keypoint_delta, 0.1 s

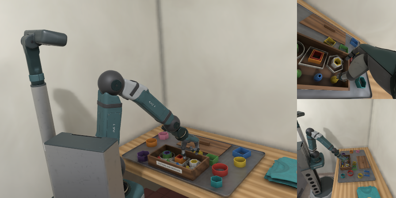R 153 679 1245, -3 100 6, 89 0 46, 36, tips 15 12 124, 15 82 126, 6 43 74. Camera 780, -2 29 96, 100 8 0

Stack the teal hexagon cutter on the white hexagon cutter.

R529503459492500518508500504t500501500i500500500m500500500
